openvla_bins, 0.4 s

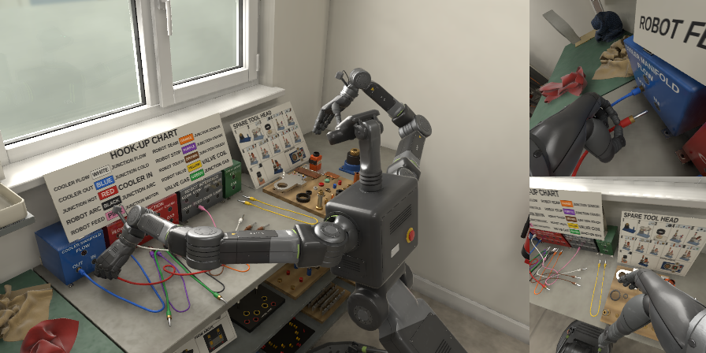R 238 -179 1715, -16 97 -16, -71 0 70, 96, tips 15 -12 123, 21 106 124, 4 106 125, -13 107 122, -28 104 102. L -486 309 1416, -21 78 59, 63 -35 69, 0, tips 18 -37 107, 19 -53 109, 7 -45 62, -10 -44 56, -22 -42 51. Base. Camera 974, 2 -88 -47

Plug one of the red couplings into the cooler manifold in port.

128 128 128 128 128 128 255 128 128 128 128 128 128 128 128 128 128 128 128 128 128 128 118 124 134 128 130 129 0 128 128 128 128 128 128 128 128 128 128 128 128 128 128 128 128 128 128
